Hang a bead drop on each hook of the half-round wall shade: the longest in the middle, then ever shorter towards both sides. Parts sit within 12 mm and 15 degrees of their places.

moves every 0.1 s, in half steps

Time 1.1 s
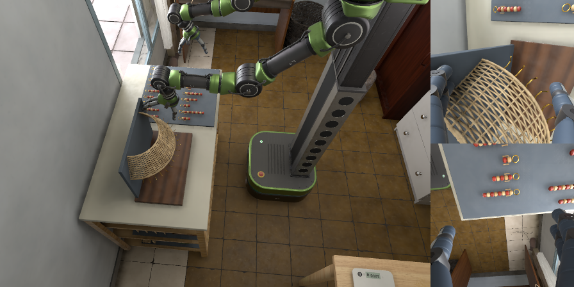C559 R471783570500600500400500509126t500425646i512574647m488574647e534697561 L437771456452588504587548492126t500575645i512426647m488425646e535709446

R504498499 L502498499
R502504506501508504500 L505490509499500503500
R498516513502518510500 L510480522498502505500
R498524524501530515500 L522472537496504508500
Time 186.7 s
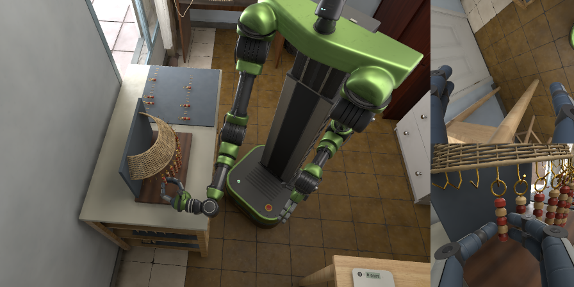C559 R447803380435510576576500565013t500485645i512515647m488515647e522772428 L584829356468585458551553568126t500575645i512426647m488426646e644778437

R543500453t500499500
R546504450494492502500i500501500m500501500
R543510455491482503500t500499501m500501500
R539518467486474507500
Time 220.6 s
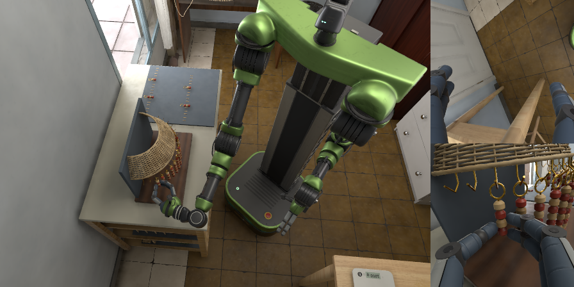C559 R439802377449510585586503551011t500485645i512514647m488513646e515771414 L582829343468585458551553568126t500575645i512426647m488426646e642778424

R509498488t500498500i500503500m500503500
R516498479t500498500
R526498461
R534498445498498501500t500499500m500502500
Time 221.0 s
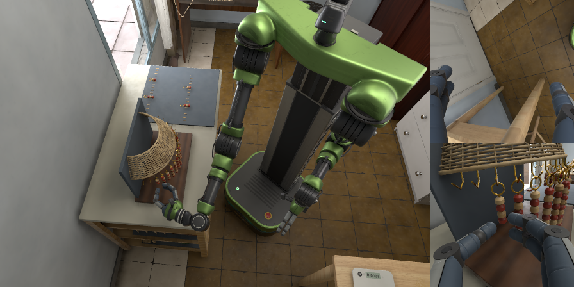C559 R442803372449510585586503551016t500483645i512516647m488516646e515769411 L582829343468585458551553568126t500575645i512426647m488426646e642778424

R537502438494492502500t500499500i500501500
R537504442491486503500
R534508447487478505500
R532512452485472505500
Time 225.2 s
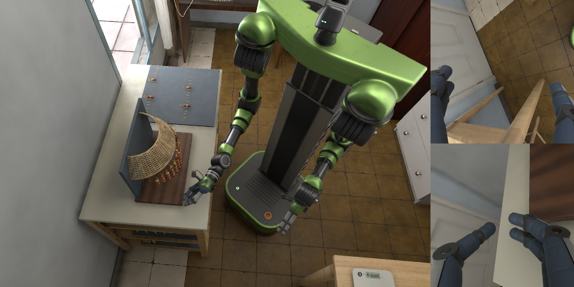C559 R469814363428548450489563577017t500482645i512517647m488517646e545788482 L582829344468585458551553568126t500575645i512426647m488426646e642778424

B483486500
B473478500
B465471501
B459466501
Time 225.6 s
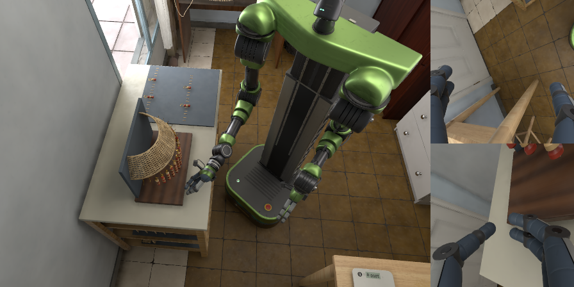C559 R471814380428548450489563577017t500482645i512517647m488517646e546788496 L584829360468585458551553568126t500575645i512426647m488426646e644778438

B455462501
B452460500
B451459500
B452460501
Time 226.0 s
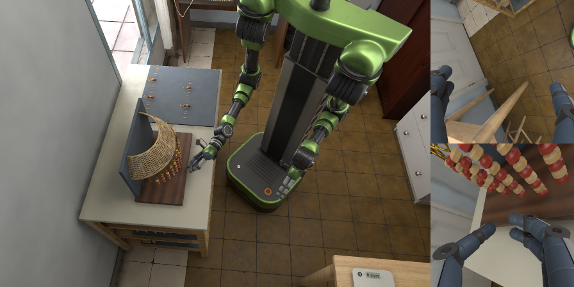C559 R473814407428548450489563577017t500482645i512517647m488517646e548788523 L586829388468585458551553568126t500575645i512426647m488426646e646778465

B454461501
B457464500
B462469500
B469475501
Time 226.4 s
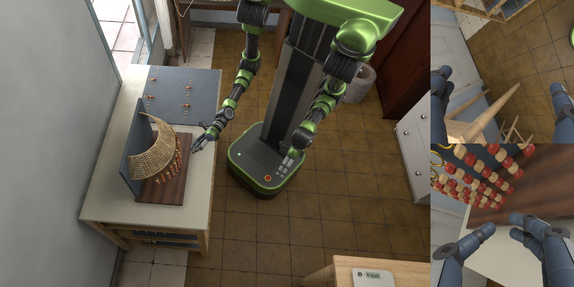C559 R476813431428548449489564576017t500482645i512517647m488517646e550788547 L588829412468585457551553568126t500575645i512426647m488426646e648778490

B478481501
B487489500
B495496500
hold
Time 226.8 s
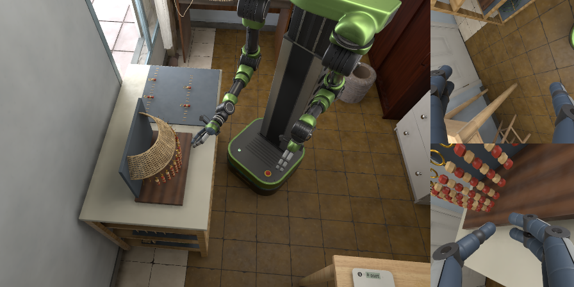C559 R476813437428548449488563576017t500482645i512517647m488517646e551788556 L589829418468585457551553568126t500575645i512426647m488426646e649778499

hold
hold
hold
R498498507499500498500
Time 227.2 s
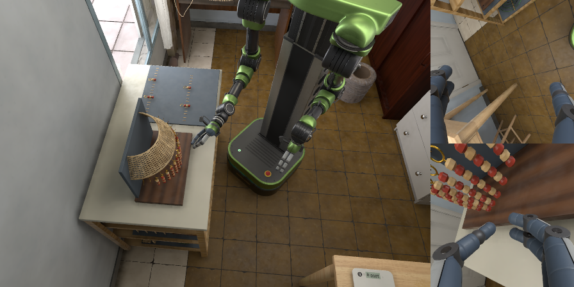C559 R476814437428548449488563577017t500482645i512517647m488517646e551788556 L589829418468585458551553568126t500575645i512426647m488426646e649778498

R490500519501498491500
R476502534505496483500
R466502553506496475500
R459502568507496468500
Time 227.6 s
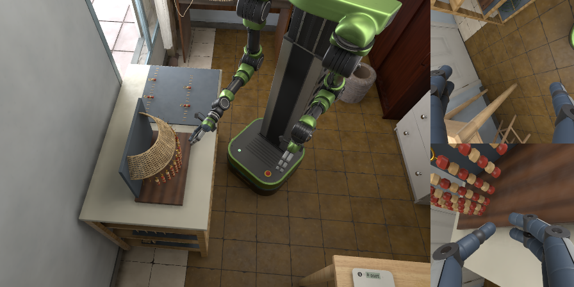C559 R472814443436557449494562578017t500482645i512517647m488517646e554788557 L589829418468585458551553568126t500575645i512426647m488426646e649778499

R458502583511498464500
R457504594516502460500
R459502600517506460500
R464502602522510460500
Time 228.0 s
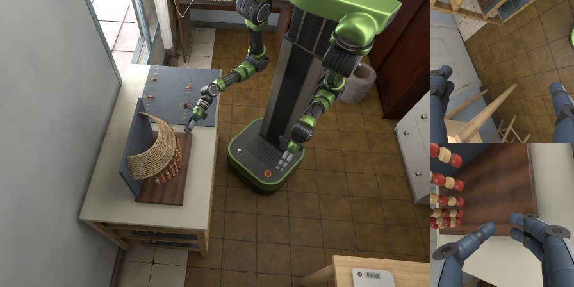C559 R465815460451575456509555583017t500482645i512517647m488517646e560787554 L589829418468585458551553568126t500575645i512426647m488426646e649778499

R470500606523512462500
R478502610525512463500
R487504613525514463500
R496508614527514463500
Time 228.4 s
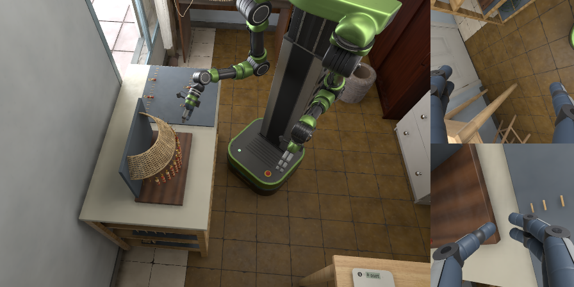C559 R461816480468590471527538589017t500482645i512517647m488517646e561788549 L589829418468585458551553568126t500575645i512426647m488426646e649778499

R503512614526516465500
R508514610526516465500
R513518602526516465500
R516520592526514467500
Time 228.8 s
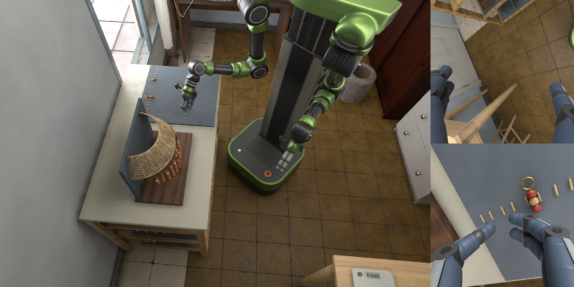C559 R463819500487598488542516589017t500482645i512517647m488517646e559788544 L589829418468585458551553568126t500575645i512426647m488426646e649778499

R515518577521514471500
R513516561519512476500
R509510537
R504504518506502494500
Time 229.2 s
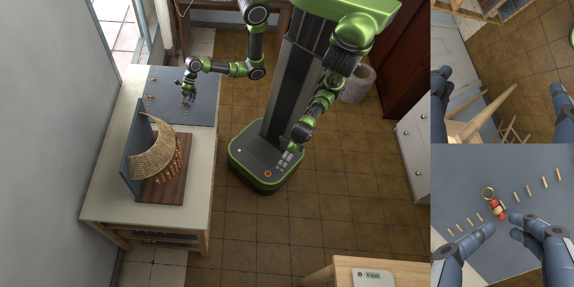C559 R465822511499600499549501587017t500482645i512517647m488517646e556789542 L589829418468585458551553568126t500575645i512426647m488426646e649778499

hold
hold
R502500499
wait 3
R501500497
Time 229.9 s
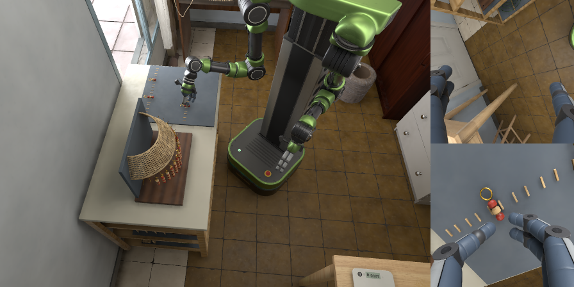C559 R466822511500600499549501587017t500482645i512517647m488517646e556789542 L589829418468585458551553568126t500575645i512426647m488426646e649778499

hold
hold
hold
R499510498
R499522496502500499500
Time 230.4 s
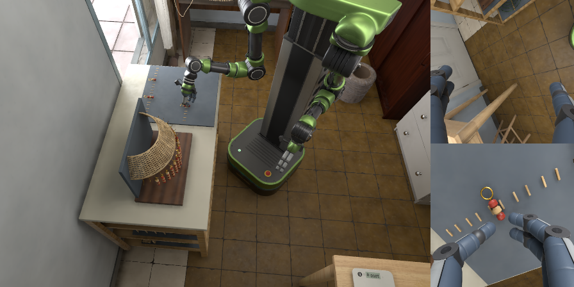C559 R465822511500600499549501587017t500482645i512517647m488517646e556789542 L589829418468585458551553568126t500575645i512426647m488426646e649778499

R501530496
R501528497
R500522500
R501514502
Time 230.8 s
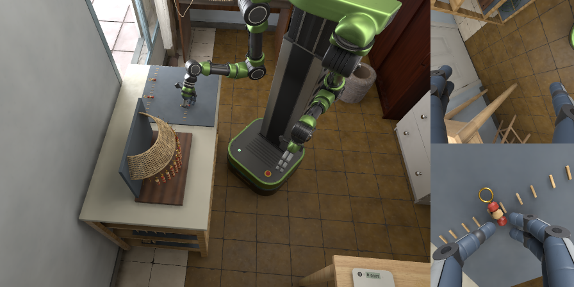C559 R465827510500600500548500587017t500482645i512517647m488517646e556789543 L589829418468585458551553568126t500575645i512426647m488426646e649778499

R501508502
hold
Rt500499500
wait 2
Rt500504500i500495500m500496500
hold
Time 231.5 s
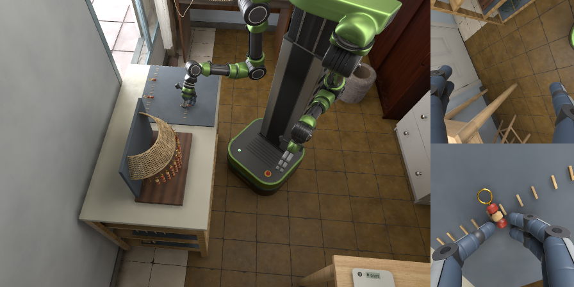C559 R465828510500600500549500587017t500482645i512517647m488516646e557789543 L589829418468585458551553568126t500575645i512426647m488426646e649778499

Rm500496500
Rt500501500i500499500m500499500
Rt500503499i500496499m500497499
Rt500505498i500495498m500496499
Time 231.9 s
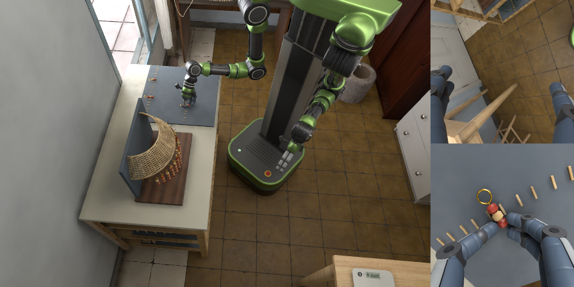C559 R465828510500600500549500587010t500486645i512514647m488513646e557789543 L589829418468585458551553568126t500575645i512426647m488426646e649778499

R501498497
R500490494
R492486490
R478490487
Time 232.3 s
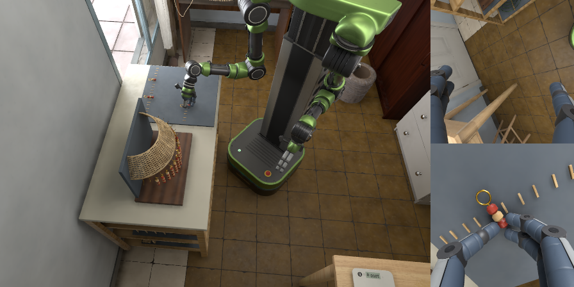C559 R465827509500600500549500587006t500488644i512513646m488509645e556789543 L589829418468585458551553568126t500575645i512426647m488426646e649778499

R474502488i500496499
R483514493
R495514498
R500502500
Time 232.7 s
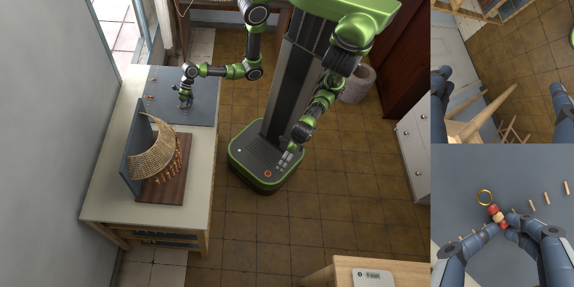C559 R462828508500600500549500587006t500488644i512513646m488509645e552789542 L589829418468585458551553568126t500575645i512426647m488426646e649778499

R503482501
R501462502
R500456500t500502500
hold
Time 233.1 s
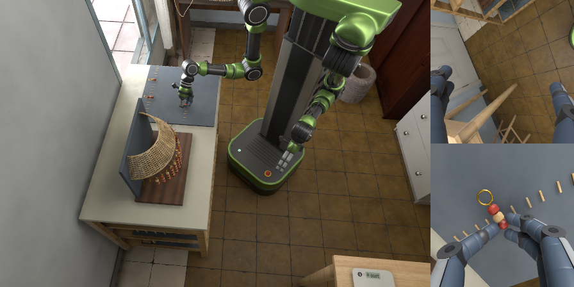C559 R462824508500600500549500587006t500488644i512513647m488509645e551789542 L589829418468585458551553568126t500575645i512426647m488426646e649778499

R502488499
Rt500503499i500495498m500499500
hold
hold
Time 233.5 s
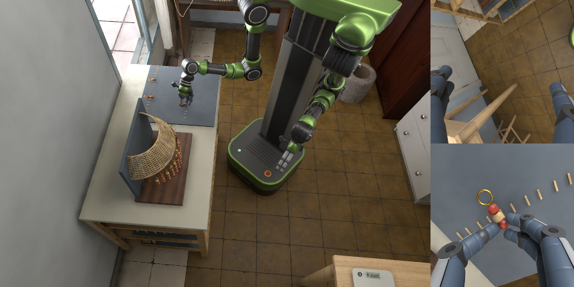C559 R462822508500600500549500587005t500488645i512513646m488509645e551789542 L589829418468585458551553568126t500575645i512426647m488426646e649778499

R503494478495496508500i500495499
R505488454489492517500t500502499i500496499m500501500
R508482427484488525500
R511478411481484530500t500501500
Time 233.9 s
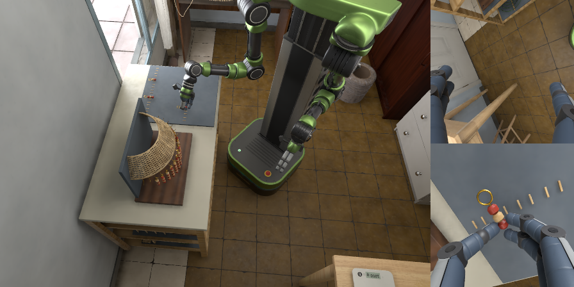C559 R462820498490599493543511590006t500488644i512513647m488509645e554789543 L589829418468585458551553568126t500575645i512426647m488426646e649778499

R512478398478482533500
R516480392476482534500
R521486393474482535500
R527490397474482535500
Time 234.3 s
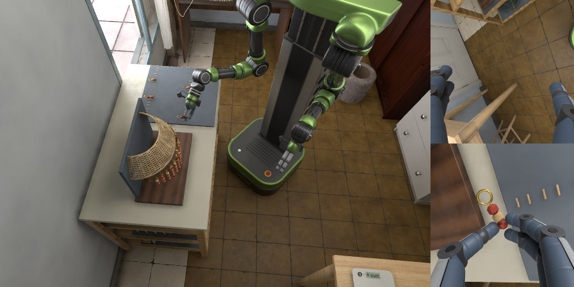C559 R465817479471593477528531591006t500487645i512513647m488509645e559788548 L589829418468585458551553568126t500575645i512426647m488426646e649778499

R533494403474484535500i500497499
R537496414472486535500
R547498430472488535500
R552500445473490537500
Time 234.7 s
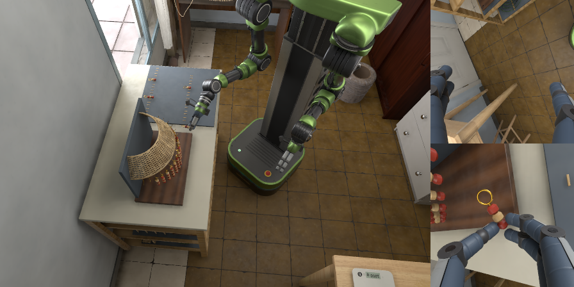C559 R472816463454579460511550586006t500488645i512513647m488509645e563786556 L589829418468585458551553568126t500575645i512426647m488426646e649778499

R557498458475494537500
R558496471479498535500
R552494479483502530500
R544496486488504526500
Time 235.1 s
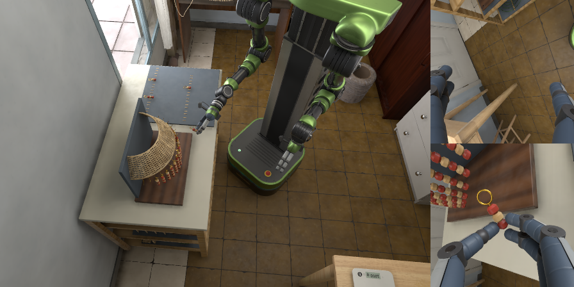C559 R481815457440563450499562579006t500488645i512513647m488509645e564783568 L589829418468585458551553568126t500575645i512426647m488426646e649778499

R529498492
hold
hold
hold
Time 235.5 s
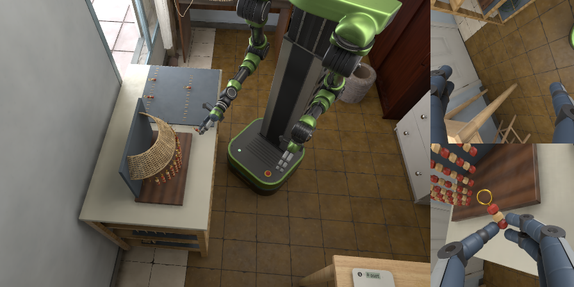C559 R484814457437559450497563578006t500488645i512513647m488509645e563782572 L589829418468585458551553568126t500575645i512426647m488426646e649778499

B501501500
B504504500
B511509500
B519515500
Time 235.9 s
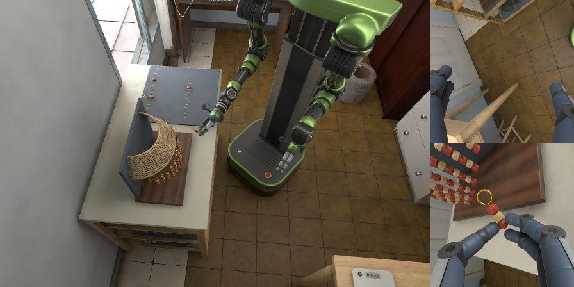C559 R484814454437558449497563577006t500488645i512513647m488509645e562782569 L589829415468585457551553568126t500575645i512426647m488426646e649778496

B526521500
B532527500
B538532500
B543536500
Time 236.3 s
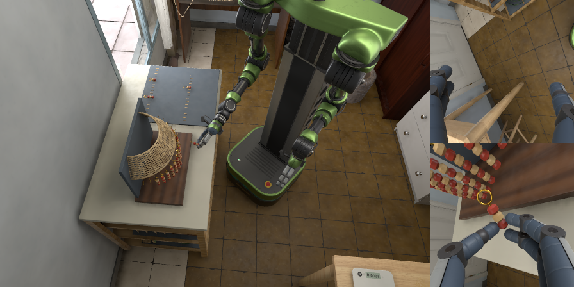C559 R482814433437559450497563578006t500488645i512513647m488509645e561782551 L587829395468585457551553568126t500575645i512426647m488426646e647778478

B547539500
B550541500
B551543500
B551543500
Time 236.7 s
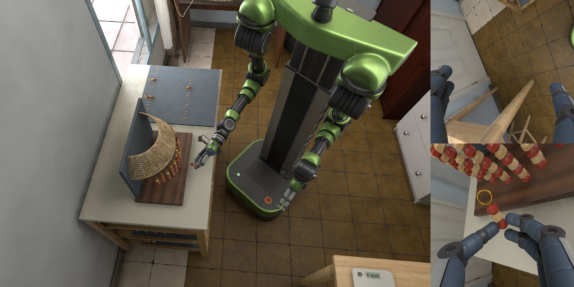C559 R479814404437559450497563578006t500488645i512513647m488509645e558782523 L584829366468585458551553568126t500575645i512426647m488426646e645778450

B551543500
B550541500
B547539500
B542535500
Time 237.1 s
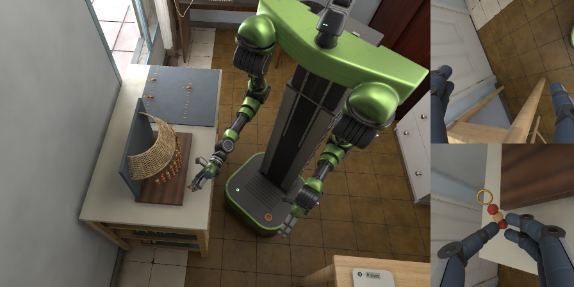C559 R477814376437559450497563578006t500488645i512513647m488509645e556782495 L582829337468585458551553568126t500575645i512426647m488426646e642778422

B537531500
B532526500
B525521500
B518515500
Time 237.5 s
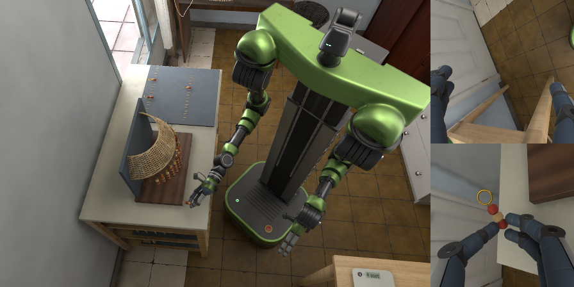C559 R475815359437559450497563578006t500488645i512513647m488509645e554782476 L581830321468585458551553568126t500575645i512426647m488426646e641778403

B511509500
hold
hold
R493500505498508507500 B500500500
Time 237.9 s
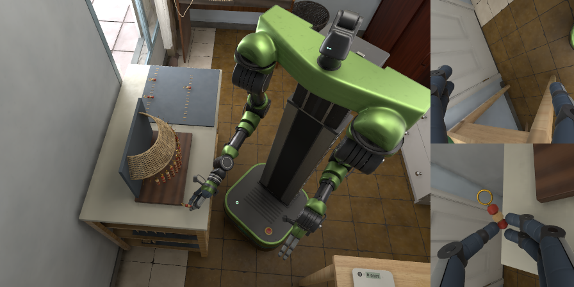C559 R475814358436559450497563578006t500488645i512513647m488509645e554782473 L580829319468585458551553568126t500575645i512426647m488426646e640778400

R486500503495516515500
R478500499494522519500
R473498501494528524500
R465498504496534525500
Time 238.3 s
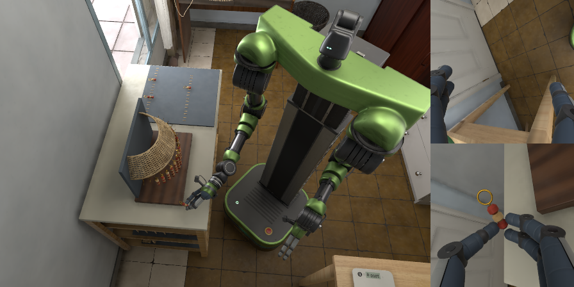C559 R471814358423548458500566575006t500488645i512513647m488509645e550783472 L580829318468585458551553568126t500575645i512426647m488426646e640778399

R462498507498538524500
R460498506499540522500
R460500506502542518500
R461498503504544516500
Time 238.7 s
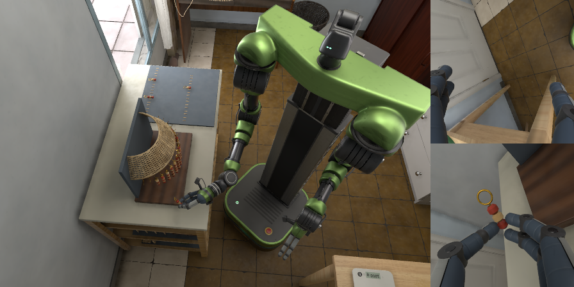C559 R463813359409537479510566574006t500488645i512513647m488509645e544786465 L580829319468585458551553568126t500575645i512426647m488426646e640778399

R461496503505544513500
R459494504507544512500
R460494506508544510500
R462490505510544509500
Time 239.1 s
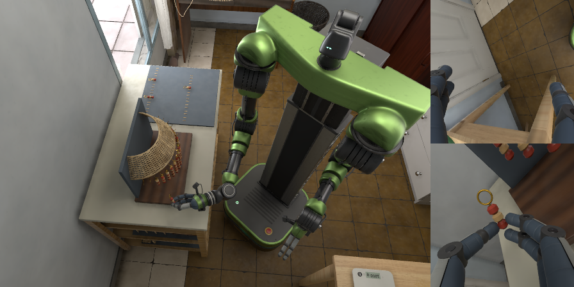C559 R455812361405530507525565572006t500488645i512513647m488509645e538789452 L580829318468585458551553568126t500575645i512426647m488426646e640778399

R463488505511544507500
R465486504513544506500
R465484504512544504500
R465480504511544502500
